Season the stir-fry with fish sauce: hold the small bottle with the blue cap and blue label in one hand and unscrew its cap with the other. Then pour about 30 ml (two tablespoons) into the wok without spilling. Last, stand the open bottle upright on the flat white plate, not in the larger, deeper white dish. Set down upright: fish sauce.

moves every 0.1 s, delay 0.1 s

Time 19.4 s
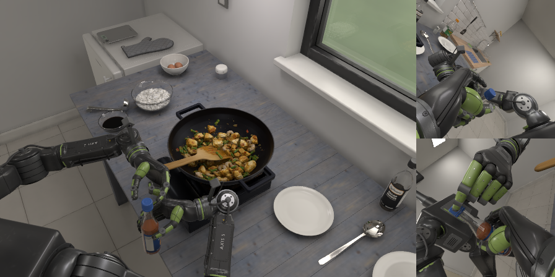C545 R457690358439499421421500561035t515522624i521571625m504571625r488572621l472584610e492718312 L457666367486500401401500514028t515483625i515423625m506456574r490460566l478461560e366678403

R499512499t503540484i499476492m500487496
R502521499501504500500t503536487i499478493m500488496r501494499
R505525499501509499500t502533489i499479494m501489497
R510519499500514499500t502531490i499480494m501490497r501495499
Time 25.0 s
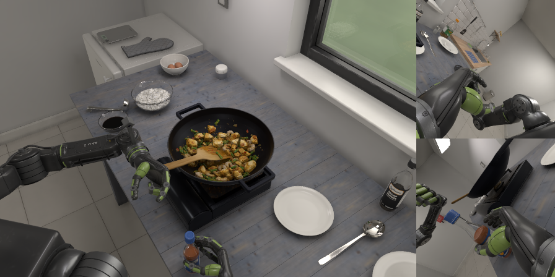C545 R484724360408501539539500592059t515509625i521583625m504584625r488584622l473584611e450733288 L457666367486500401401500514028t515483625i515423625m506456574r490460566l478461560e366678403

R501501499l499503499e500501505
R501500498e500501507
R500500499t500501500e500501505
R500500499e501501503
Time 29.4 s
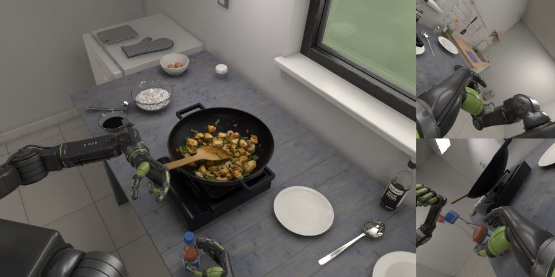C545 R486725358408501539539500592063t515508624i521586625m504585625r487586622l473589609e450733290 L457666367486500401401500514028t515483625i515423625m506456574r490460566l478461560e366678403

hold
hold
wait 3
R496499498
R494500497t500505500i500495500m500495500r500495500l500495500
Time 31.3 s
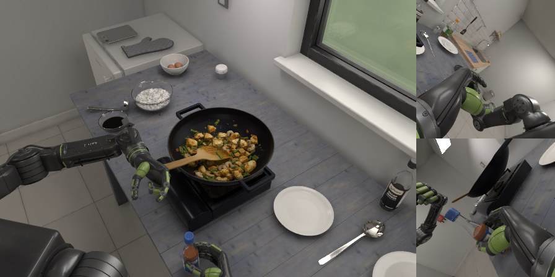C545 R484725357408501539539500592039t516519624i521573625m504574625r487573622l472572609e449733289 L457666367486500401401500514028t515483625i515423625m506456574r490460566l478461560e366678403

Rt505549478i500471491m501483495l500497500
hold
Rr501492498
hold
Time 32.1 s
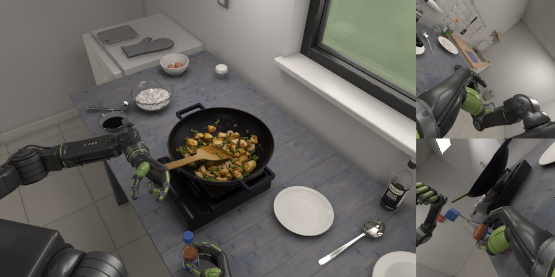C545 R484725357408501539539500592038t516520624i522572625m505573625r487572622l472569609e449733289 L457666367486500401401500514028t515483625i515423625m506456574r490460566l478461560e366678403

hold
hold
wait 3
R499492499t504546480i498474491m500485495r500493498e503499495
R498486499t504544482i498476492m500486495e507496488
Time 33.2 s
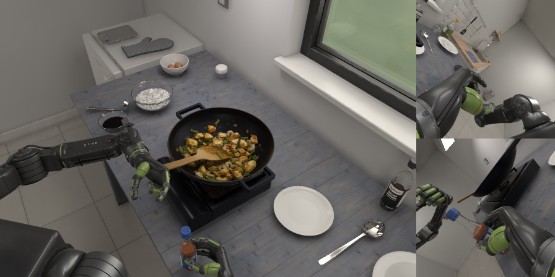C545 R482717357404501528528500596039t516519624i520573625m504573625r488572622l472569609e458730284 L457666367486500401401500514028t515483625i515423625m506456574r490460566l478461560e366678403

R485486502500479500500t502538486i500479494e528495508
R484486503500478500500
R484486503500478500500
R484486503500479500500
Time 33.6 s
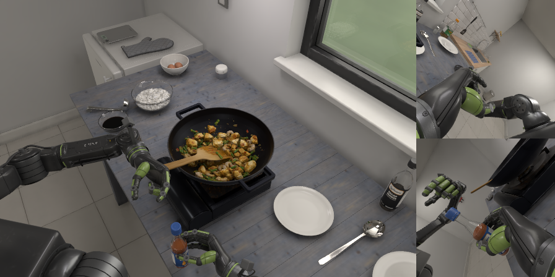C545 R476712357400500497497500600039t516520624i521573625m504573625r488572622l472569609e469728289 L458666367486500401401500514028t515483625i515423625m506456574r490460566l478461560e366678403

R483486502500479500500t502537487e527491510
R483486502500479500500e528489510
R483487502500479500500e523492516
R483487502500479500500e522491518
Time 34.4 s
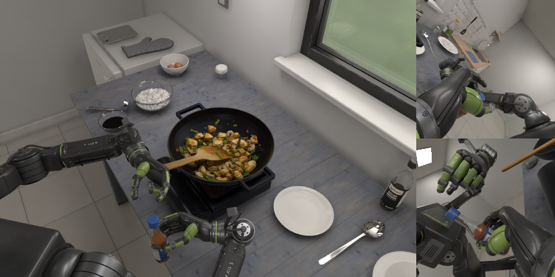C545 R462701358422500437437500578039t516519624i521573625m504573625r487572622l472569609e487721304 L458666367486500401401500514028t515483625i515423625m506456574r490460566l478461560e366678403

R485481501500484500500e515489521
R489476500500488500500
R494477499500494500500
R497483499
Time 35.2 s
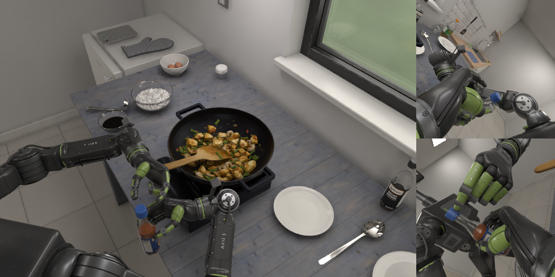C545 R458690358439500421421499561039t516519624i521573625m504573625r487572622l472569609e492717312 L458666367486500401401500514028t515483625i515423625m506456574r490460566l478461560e366678403

hold
Rt502542484i500476493m501487496r500494499 L497498495
Rt503548479i499473491m501485495r500493498 L496496490e497495503
Rt503549478i499472491m501484495 L495495484e495494504
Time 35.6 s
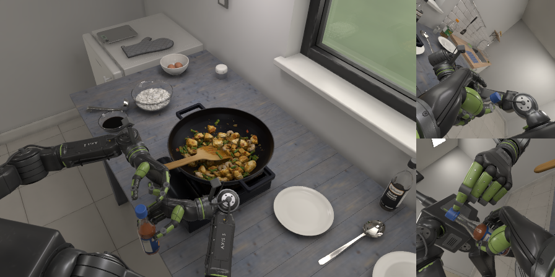C545 R458690358438500421421499562039t516520624i521573625m504573625r487572622l472569609e492717312 L457666366486500401401500514028t515483625i515423625m506456574r490460566l478461560e365677403

Rr501492498 L495495479e495497503
Rr501493498 L495497478e496502501
L496498480t500494500i500505500e497503500
L496499484e498502500
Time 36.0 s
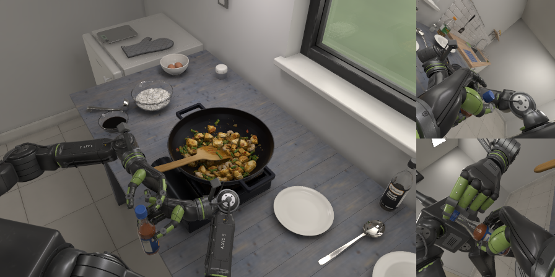C545 R458690358438500421421499562038t515520624i520573625m504573625r487572622l472569609e492717312 L456665358486500401401500514028t515483625i515424625m506456574r490460566l478461560e363677404

L497499488t500494500
L497499493t500495500i500504500
Lt500495500i500504500
Lt500495500i500504500
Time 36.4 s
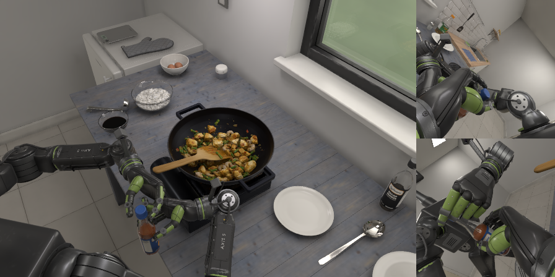C545 R458690358438500421421499562038t515520624i520573625m504573625r487572622l472569609e492717312 L455665354486500401401500514017t515475625i515429625m506456574r490460566l478461560e362678404

Lt500495500i500504500
Lt500495500i500504500
L499499497t500495500i500504500
L498499496t500495500i500504500
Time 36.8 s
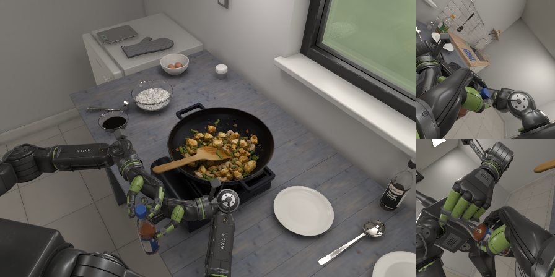C545 R458690358438500421421499562038t514520624i520572625m504573625r487572622l472569609e492717312 L455665354486500401401500514008t515469625i515434625m506456574r490460566l478461560e362678404

L498499496t500500499i500505500
L498499496t500501499i500505500
Lt500497499i500501500
Rt506549477r500493499 Lt503477493i503517494m500500499r500500498l500500498
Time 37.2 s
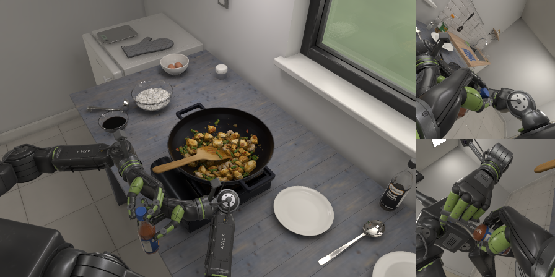C545 R458690358439500421421499561038t514520624i520572625m504573625r487573622l472569609e492717312 L455665353486500401401500514007t515469624i515438626m506457573r490460566l478461560e362678404

Rl500497500 Lt505460482i506533483m500500497r500500497
Lt507452471i509542472m500500497r500500497l501500497
L498498498500499500500m500500497r500500497
R500498499500504499500i500472490r501492498l500501500 L498498498500496500500i508537475m500500498r500500497l501499498
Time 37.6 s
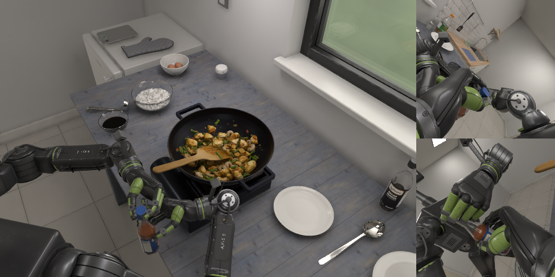C545 R458690358439500421421499561038t514520624i520573626m504573626r487573622l472567609e492717312 L455665353486500401401500514000t515463623i517443623m506455569r490460563l479461557e362678404

R500498498500510499500 L498498498499493500500i508536476m500500498r500500497l501499498
R501499497500514500500 L498499498499490500500t507457473m500500498r500500497l500500498
R502499496500517500500t506548478l500499500 L499499498500488500500i508537476r500500497l500500498e484510502
R502498496500519500500 L499499499500486500500e484513501
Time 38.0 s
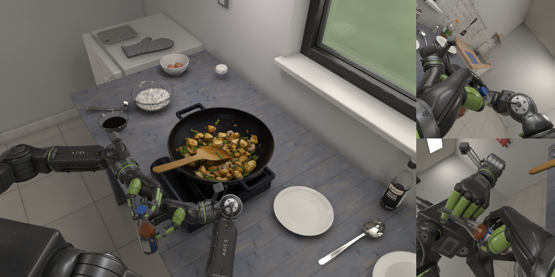C545 R458690357426500433433499574038t514520624i521573626m504574626r487573622l472568609e491718304 L456665352499501400400500501000t516461623i516444623m506451565r490460559l479460554e357680406

R502498497500519500500 L499499499500486500500r500499498l500499498e484511501
R501499497500519500500 L498498499499486500500
R501499497500519500500 L498498499499486500500i507533478m500502500l500499498
R501499497499519500500t506547478i499471490m500483494l500501500 L498498499499485500500r499499499
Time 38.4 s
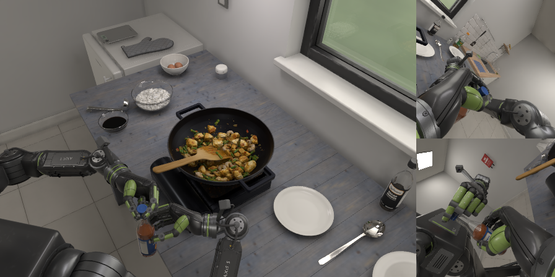C545 R458690357412500452452499588037t515521624i522573626m504573626r487570621l472567609e487719291 L456665352516501401401500484000t517462623i517446622m506451565r490459557l478459552e350682407

R501499495500519500500t506544479i499469489m500481494r501495499l501497499 L499498498499485500500
R500499494500519500500t504517492i499483494m500492499r500497500 L499498499500486500500t499461475i507531480m500502500r500499499
R499499495500517500500t499477511i496510504m500507505r500502501l500499500e478502475 L498498499500487500500
R499499497500510500500t498475516m499504506r500498502l499497501e487501485 L498498501500492500500
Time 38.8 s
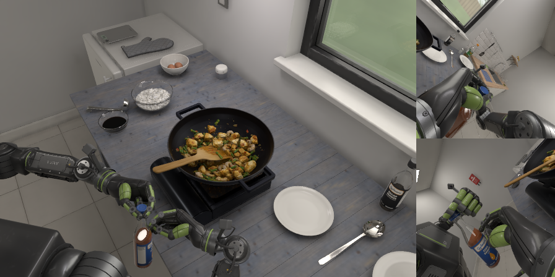C545 R459690356402500479479500598000t517562609i524547619m505553620r488564620l473565609e478721280 L457665352536500407407500464000t521460622i517448621m506452563r490458556l478459551e344674410

Rt499479513m500502504l499496501 L499499501500497500500m500502500r499499499
Rm500498502r500496500l500495500 L500499500
Rt501483510m500495500r500494500l500494500
Rt501482509i500508503l500494500
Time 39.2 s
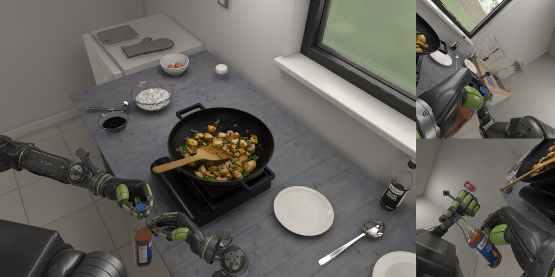C545 R459690356401500485485500599000t514560615i522558624m503556626r488561622l472561609e477721279 L457665353540500409409500460000t520460622i517448621m506453562r490458556l478459551e344672410

Rt501481508i500506503m501497499r500494500l500495500
R500499499t499484504i500500501m501500499r500495500 Lt500460475
R505499499t498481502i500505500m500512501r499507501l499508502
R510499499t499469502i500517500m500527502r499519501l498520502
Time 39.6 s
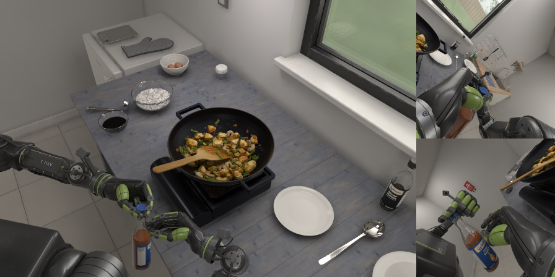C545 R460690356401500484484500599000t515543622i522564627m504553625r488555622l472555610e477721279 L457664352540500408408500460000t520460622i517448621m506453562r489457556l478459551e344672410

R512499500499498500500t500466501i500522499m500529500r500530500l500531499
R510500501497495501500t501472500i500517499m500519499l501520499 L499499500t499460475
R505500501496493502500t501486499m500511498r501514498l501511498
R500501501496492502500t501496500i499502499r500505499l501506499
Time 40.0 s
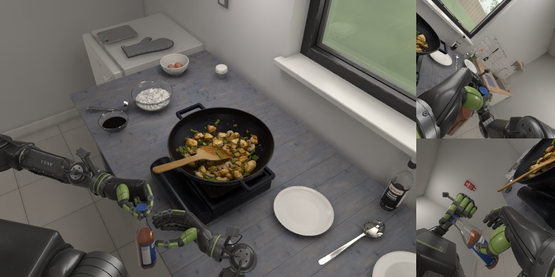C545 R465690357402498480480502598063t514507624i522586626m504583626r487585622l472585610e482719282 L457665353540500409409500460000t519460622i517448621m506453562r489457556l478459551e344672410

R497501501496492502500
R497500501496491502500
R498500501496491502500
R498501501496492502500
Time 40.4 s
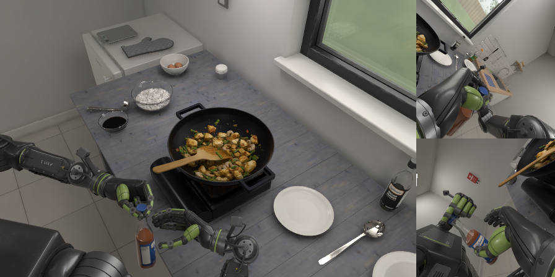C545 R465690357406494467467507594067t515506624i521587625m504587625r487588622l472590609e487718286 L457665352540500409409500460000t519460622i517448621m506453562r489457556l478459551e344672410

R497501502495492503500
R497501501495491503500
R497500501496491502500
R497500501496492502500
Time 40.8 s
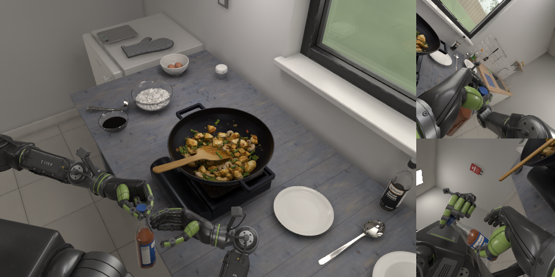C545 R464691357411487456455512588067t515506624i521587625m504587625r487588622l472590609e490717291 L457665352540500409409500460000t519460622i517448621m506453562r489457556l478459551e344672410

R497501501496492502500 Lt500460474
R497501501496492502500
R498500500497494501500e507496507
R498499499498495501500
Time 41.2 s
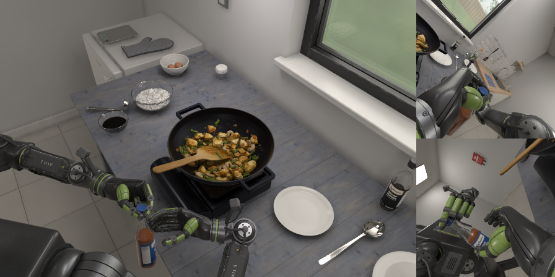C545 R464691358417481447444516581067t515506624i521587625m504587625r487588622l472590609e492716295 L457665353540500409409500460000t518461622i517448621m506453562r489457556l478459551e344672410

R496499498499496501500
R493498497500495501500
R490497496501492502500
R487497495501489503500
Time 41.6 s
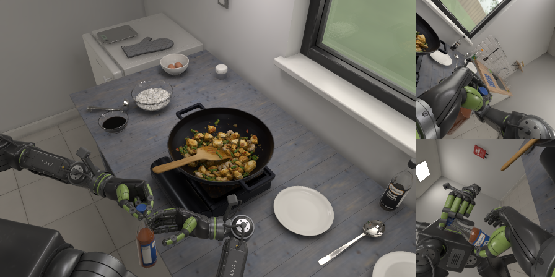C545 R463691357422479441438516577067t515506624i521587625m504587625r487588622l472590609e492716297 L457665352540500408408500460000t518461622i517448621m506453561r489457556l478459551e344672410

R486497494501488503500
R487496493501488503500
R487496494501489503500
R488497494501490502500
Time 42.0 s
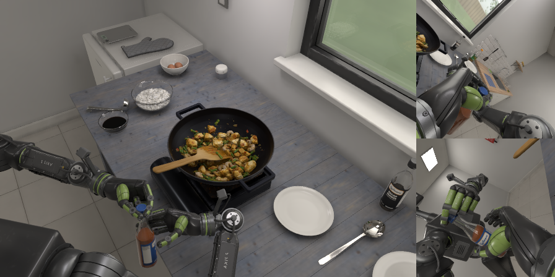C545 R458690354435476428424511564067t515506624i521587625m504587625r487588622l472590609e491718302 L457665353540500408408500460000t518461622i517448621m506453561r489457556l478459551e344672410

R490497495501492502500
R493498496501495501500
hold
hold
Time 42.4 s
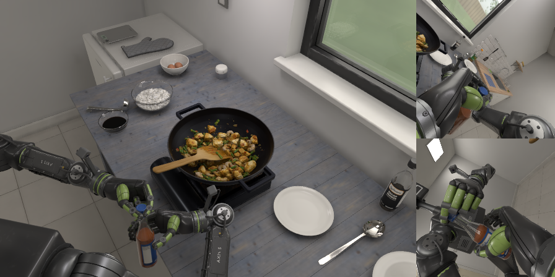C545 R455690352444476421418509556067t515506624i521587625m504587625r487588622l472590609e490719304 L457665353540500408408500460000t518461622i517448621m506453561r489457556l478459551e344672410

R502498500501499496500 Lt500459474i506530481
R505497501502499493500t500507500i500494500m500495500r500495500l500495500
R504497500502499494500
Rt500506500i500494500m500495500r500495500l500495500
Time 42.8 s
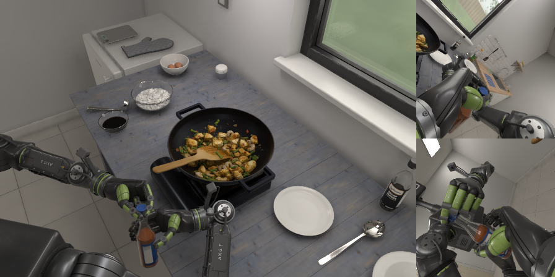C545 R457689353443481420418513556060t515509624i521584625m504584625r487585622l473586609e493717306 L457665352540500408408500460000t517461622i518448621m506453561r489457556l478459551e344672410

Rt500505500i500495500m500495500r500495500l500495500
Rt500504500i500495500m500495500r500495500l500495500
Rt500504500i500495500m500495500r500495500l500495500
Rt500499500i500495500m500495500r500495500l500495500
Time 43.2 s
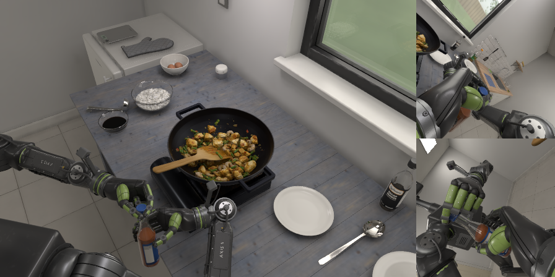C545 R457689352443482420418513555049t515514624i521577625m504578625r487579622l473580609e493717306 L457665352540500408408500460000t517461622i518448621m506453561r489457556l478459551e344672411

Ri500496500m500495500r500495500l500495500
Ri500496500m500495500r500495500l500495500
Ri500496500m500495500r500495500l500495500
Ri500496500m500495500r500495500l500495500 Lt501458473i506529482
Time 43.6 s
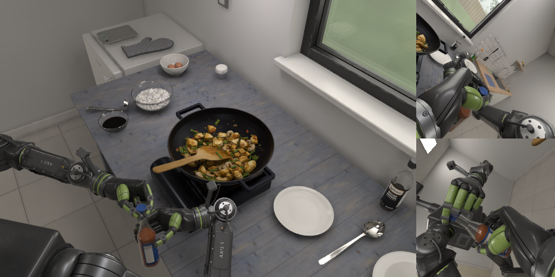C545 R457689352443482420418513555044t515513624i521572625m504572625r487572622l473574609e493717306 L457665353540500408408500460000t517461622i518448621m506453561r489457556l478459551e344672411

Ri500496500m500495500r500495500l500495500
Rt500503500i501500500m500501500r500495500l500496500
Rt501523497i500492498m500497499
Rt503542489i500483495m500492497r500495498
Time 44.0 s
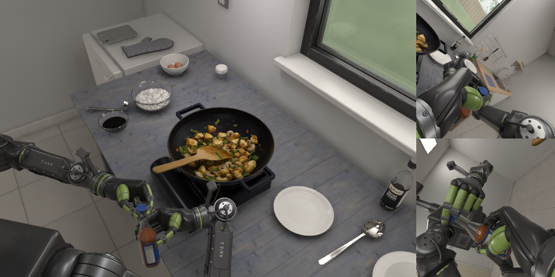C545 R457689352443482420418513555042t515512624i521570625m504569625r487567622l473568609e493717306 L457665352540500408408500460000t517460622i517448621m506453561r489457556l478459551e344672410

Rt505552480i499475491m501486495r501491497
Rt505550480
Rt505551478i499472489m501483494l500497500
hold
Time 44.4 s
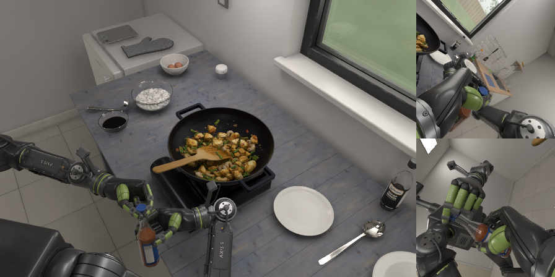C545 R457689352443482420418513555038t515517624i521569625m504569625r488569622l473567609e493717306 L457665353540500408408500460000t517461622i517448621m506453561r489457556l478459551e344672410

hold
Rl500497500
hold
hold
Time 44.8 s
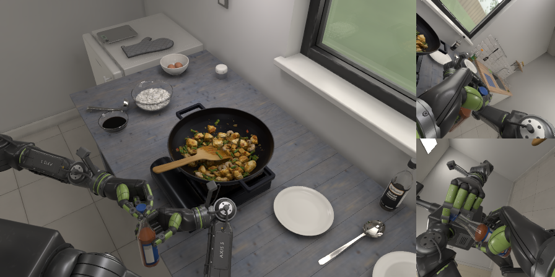C545 R457689352443481420418513555038t516516625i523569625m504569625r488568622l473565609e493717306 L457665353540500408408500460000t517461622i517448621m506453561r489457556l478459551e344672410

hold
hold
hold
hold
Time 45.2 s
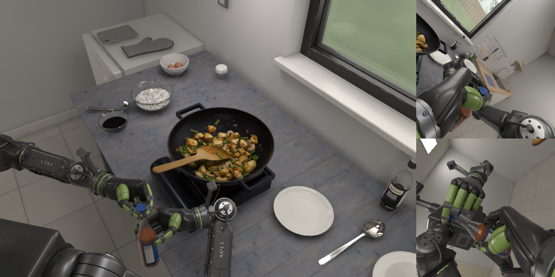C545 R457689352443482420418513555038t516516625i523569625m504569625r488568622l472564609e493717306 L457665353540500408408500460000t517461622i517448621m506453561r489457556l478459551e344672410

hold
hold
Rl502498499
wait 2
R499499499500505499500 L499499499500499500500t501458472i505528483
R500499499500510497500l500499500
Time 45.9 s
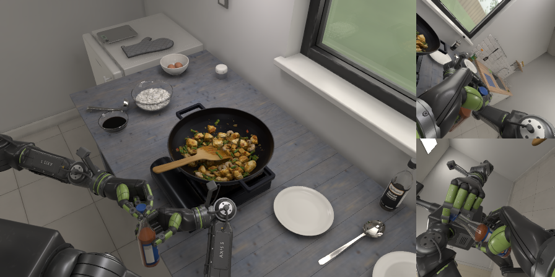C545 R457689352443482420418513556038t516516625i523569625m504569625r488568622l474564609e493717305 L457665353540500408408500460000t517461622i517448621m506453561r489457556l478459551e344672411

R501498498501514496500e504494479 L498499499500498500500
R502498498501517495500 L499498499500497500500
R501498497500518495500 L499498499499497501500
R501498497500518495500 L499499499499497501500
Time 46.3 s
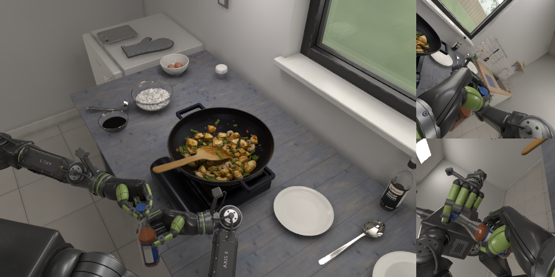C545 R457689352424487436435517574038t516516624i523569625m504569626r488568622l474565609e493715294 L457664352542501409409499458000t516461622i518449621m506452563r489457556l478459551e343670411

R501498498501518496500 L499499500500496500500
R501498498501519496500 L499499500500496500500
R500498497500519495500 L499499500499496500500
R500498496500519495500 L499499499500496500500
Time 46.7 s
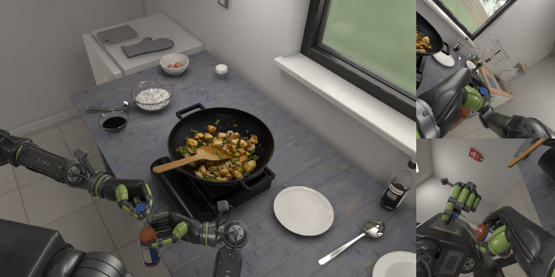C545 R458689352411492455454519587038t516516624i523569625m504569626r488568622l474564609e488715283 L457664353545501411411499455000t516461622i518449621m506453562r489457556l478459551e343666412

R500498496501519496500 L499499499500497501500
R500498496501518496500 L499499499500497501500
R500498496500517496500e480499476 L498499499500497500500
R499497496500518496500 L498499499500498500500t503457472
